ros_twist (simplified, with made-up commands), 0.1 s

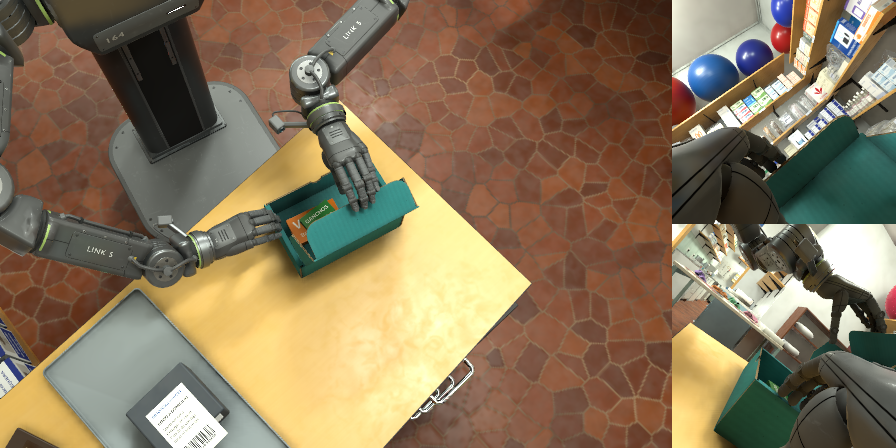R 494 -1 61, 0 57 -82, 10 82 56, 52, tips 12 7 105, 18 71 105, 3 72 105, -10 72 102, -23 72 93. L 575 137 209, 73 -10 -67, -67 9 -74, 76, tips 12 5 105, 18 -84 105, 3 -84 105, -11 -84 102, -23 -83 88. Base. Camera 914 -105 1184, -30 19 -94, 52 86 1

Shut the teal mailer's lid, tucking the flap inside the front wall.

right_twist: {linear: {x: 0.000, y: 0.000, z: 0.000}, angular: {x: 0.00, y: 0.00, z: 0.00}}
right_gripper: {position: 0.037}
right_thumb: {thumb_x: 0.000, thumb_y: 0.000, thumb_z: 0.000}
right_index: {index_x: 0.000, index_y: 0.000, index_z: 0.000}
right_middle: {middle_x: 0.000, middle_y: 0.000, middle_z: 0.000}
right_ring: {ring_x: 0.000, ring_y: 0.000, ring_z: 0.000}
right_little: {little_x: 0.000, little_y: 0.000, little_z: 0.000}
left_twist: {linear: {x: 0.032, y: 0.002, z: 0.002}, angular: {x: 0.08, y: 0.49, z: 0.00}}
left_gripper: {position: 0.076}
left_thumb: {thumb_x: 0.000, thumb_y: 0.000, thumb_z: 0.000}
left_index: {index_x: 0.000, index_y: 0.000, index_z: 0.000}
left_middle: {middle_x: 0.000, middle_y: 0.000, middle_z: 0.000}
left_ring: {ring_x: 0.000, ring_y: 0.000, ring_z: 0.000}
left_little: {little_x: 0.000, little_y: 0.000, little_z: 0.000}
cmd_vel: {linear: {x: 0.000, y: 0.000}, angular: {z: 0.00}}
